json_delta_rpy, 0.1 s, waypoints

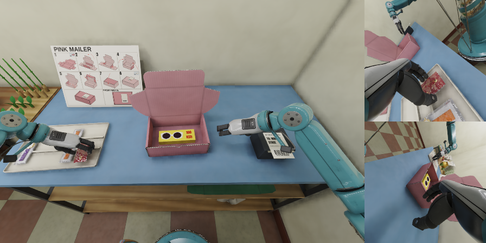R 493 -190 103, 44 3 -90, 1 100 4, 60, tips 15 9 124, 22 85 125, 4 84 126. L 446 406 42, 12 2 -99, -12 99 1, 48, tips 15 -14 124, 21 -78 125, 4 -78 125. Base. Head 0 50. Camera 155 0 574, 64 0 -76, 0 -100 0

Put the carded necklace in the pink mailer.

{"right": {"rotation": {"roll": -0.2, "pitch": 0.7, "yaw": 0.5}, "grip": 0.64, "thumb": {"thumb_x": 0.1, "thumb_y": -0.5, "thumb_z": -0.1}, "index": {"index_x": -0.9, "index_y": -0.3, "index_z": 0.3}, "middle": {"middle_x": 0.0, "middle_y": 0.3, "middle_z": 0.3}}, "left": {"position": {"x": 3.0, "y": -10.9, "z": 24.9}, "rotation": {"roll": -0.5, "pitch": 0.3, "yaw": 5.7}, "grip": 0.36, "thumb": {"thumb_x": 0.2, "thumb_y": -6.5, "thumb_z": -0.7}, "index": {"index_x": -0.1, "index_y": 4.2, "index_z": -0.5}, "middle": {"middle_x": 0.0, "middle_y": 2.8, "middle_z": -0.4}}, "base": {"forward": 0.1, "left": -0.1, "turn_left": 0.0}, "head": {"pan": 0.9, "tilt": -0.5}}
